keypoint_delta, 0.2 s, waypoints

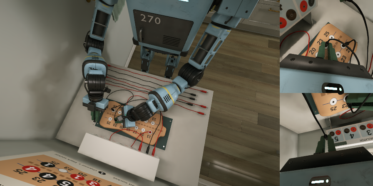R -261 687 106, -22 73 -64, 95 0 -31, 10. L -164 772 105, -73 68 -10, -13 1 99, 11. Base. Camera 836, -4 94 33, 100 5 0

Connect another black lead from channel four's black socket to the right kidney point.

R499500499510500496490500503 L498503500507505490504506512 B500500500
